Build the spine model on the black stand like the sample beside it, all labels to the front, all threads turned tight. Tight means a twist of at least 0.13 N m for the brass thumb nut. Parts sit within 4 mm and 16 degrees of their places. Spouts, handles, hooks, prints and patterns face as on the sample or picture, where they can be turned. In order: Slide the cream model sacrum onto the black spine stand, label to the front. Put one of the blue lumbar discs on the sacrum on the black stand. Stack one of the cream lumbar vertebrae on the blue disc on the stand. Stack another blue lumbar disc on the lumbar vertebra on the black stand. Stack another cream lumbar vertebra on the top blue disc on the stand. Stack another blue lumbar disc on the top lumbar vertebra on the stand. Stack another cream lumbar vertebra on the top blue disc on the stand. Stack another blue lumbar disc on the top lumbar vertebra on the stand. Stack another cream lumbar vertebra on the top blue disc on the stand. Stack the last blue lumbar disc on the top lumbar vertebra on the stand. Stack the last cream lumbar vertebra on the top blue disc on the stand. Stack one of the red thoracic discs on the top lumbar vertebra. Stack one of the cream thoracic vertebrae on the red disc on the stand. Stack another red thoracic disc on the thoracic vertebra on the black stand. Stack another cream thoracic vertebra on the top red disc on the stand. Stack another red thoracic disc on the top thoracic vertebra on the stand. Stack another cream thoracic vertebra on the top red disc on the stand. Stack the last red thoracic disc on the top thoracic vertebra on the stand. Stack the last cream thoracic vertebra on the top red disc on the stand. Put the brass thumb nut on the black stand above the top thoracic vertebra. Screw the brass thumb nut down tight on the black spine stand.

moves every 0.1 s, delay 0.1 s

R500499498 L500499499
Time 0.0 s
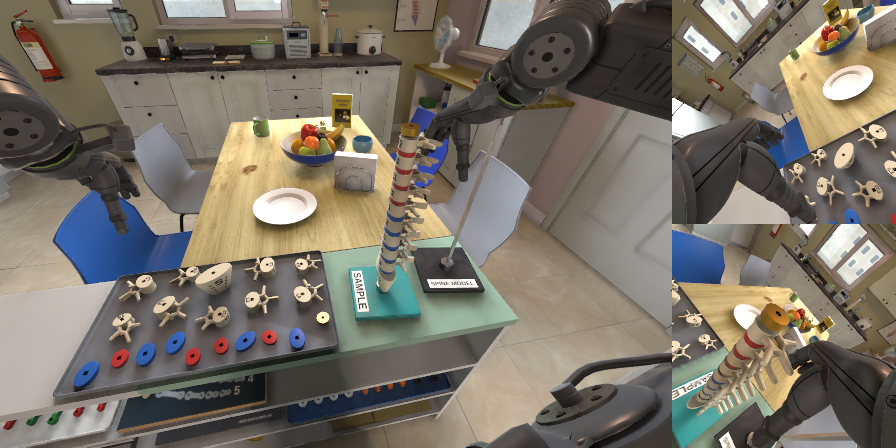C539 R545550353500600500459500591081t513490603i518589604m503590605r489590602l476588586e610521282 L422558331500600500541500409081t513510603i518411604m503410605r489410602l476412586e395512242 E476539

R502498499
R505496501
R507491502
R509486503 L499500498
R508481502
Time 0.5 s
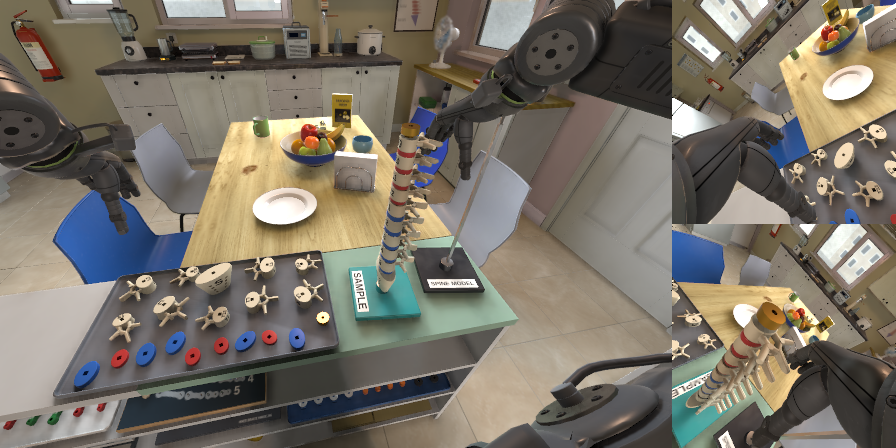C539 R546549353500600500459500591081t513490603i518589604m503590605r489590602l476588586e610521282 L422558331500600500541500409081t513510603i518411604m503410605r489410602l476412586e395512242 E476539

R506478501
R503481500
hold
hold
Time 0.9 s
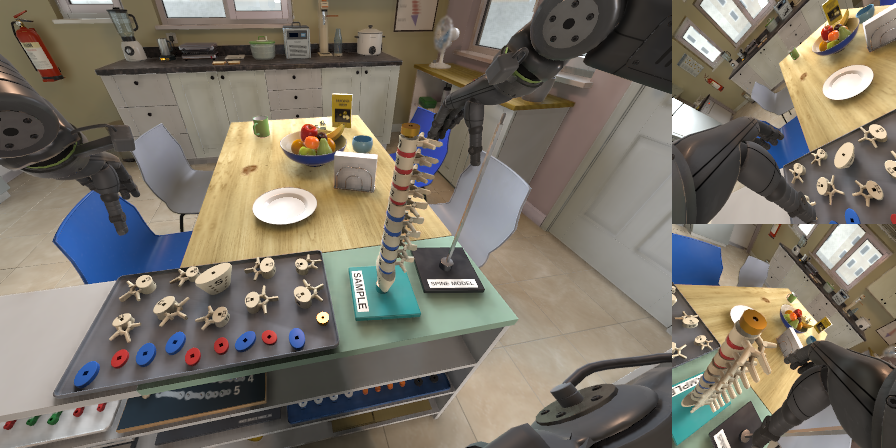C539 R549543354500600500459500591081t513490603i518589604m503590605r489590602l476588586e609519282 L422558331500600500541500409081t513510603i518411604m503410605r489410602l476412586e394512242 E476539

hold
L500499499
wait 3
R500499498
R500498497
hold
